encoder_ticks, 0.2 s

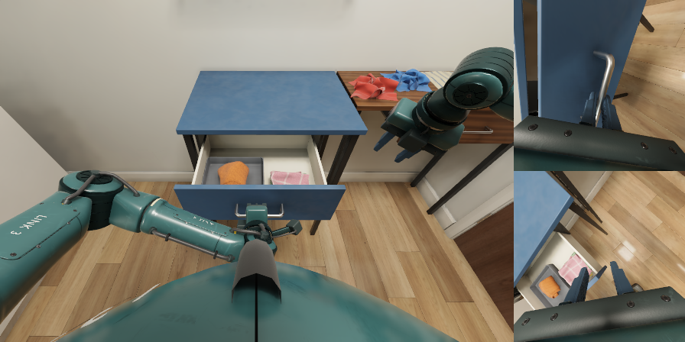R joints 81 69 -75 118 75 -84 -96, 461 -300 268, 34 0 -94, -54 -82 -19, 40. L joints 62 13 -111 109 6 -92 21, 411 -1 74, 76 -1 -65, -65 -1 -76, 11. Torso joints 292. Base. Head 0 48. Camera 107 0 594, 67 0 -74, 0 -100 0
2968,2830,1189,3391,2899,1095,954,40,2748,2201,789,3292,2120,997,2285,11,292,0,0,2048,2047,2595

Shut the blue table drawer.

2968,2829,1189,3388,2899,1096,953,40,2757,2205,801,3261,2127,1032,2274,0,292,0,0,2048,2047,2594
